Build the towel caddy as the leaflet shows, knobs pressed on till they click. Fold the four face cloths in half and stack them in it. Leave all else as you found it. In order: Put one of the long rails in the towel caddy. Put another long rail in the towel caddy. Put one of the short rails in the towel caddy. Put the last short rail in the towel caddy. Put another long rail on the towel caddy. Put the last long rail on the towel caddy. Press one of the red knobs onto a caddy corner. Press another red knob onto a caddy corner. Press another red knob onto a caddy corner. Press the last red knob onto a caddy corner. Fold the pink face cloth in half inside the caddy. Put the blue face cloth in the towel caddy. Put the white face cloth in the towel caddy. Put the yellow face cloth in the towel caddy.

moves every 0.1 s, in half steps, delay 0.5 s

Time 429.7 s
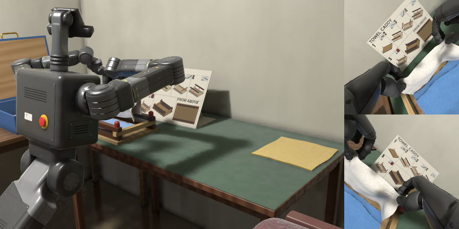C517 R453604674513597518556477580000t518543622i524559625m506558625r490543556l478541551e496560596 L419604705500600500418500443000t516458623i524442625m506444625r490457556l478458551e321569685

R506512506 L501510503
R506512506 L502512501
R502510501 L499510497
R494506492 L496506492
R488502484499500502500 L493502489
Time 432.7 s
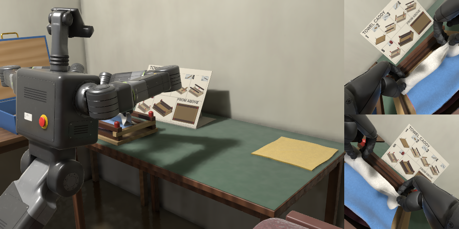C517 R441622664509599513556484581000t518543622i524559625m506558625r490543556l478541551e493568600 L409622698505600503418506443000t516458623i524442625m506444625r490457556l478458551e308574678

hold
R501498498
L501498498
R499498496
R497500495 L497502495
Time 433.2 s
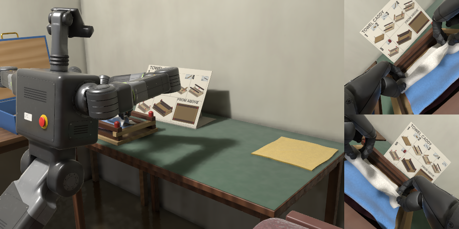C517 R439624662508599512557485581000t518543622i524559625m506558625r490543556l478541551e492570601 L407625695506600504418507443000t516458623i524442625m506444625r490457556l478458551e305575676

R496504492498500499500 L494504492
R494506492 L492506491503500499500
R492506491 L494504492
R493506489499500502500 L494506492
R495506490 L494506492501500498500
R497506491 L493506489
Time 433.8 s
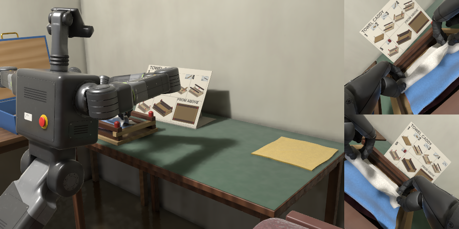C517 R439625661508599512557485581000t518543622i524559625m506558625r490543556l478541551e492570601 L406625695506600504418507443000t516458623i524442625m506444625r490457556l478458551e305575675

R494504492 L493506489
R492504491 L492506491
R492506491497500501500 L494506492501500498500
R494506492 L494504492
R496506492 L492506491
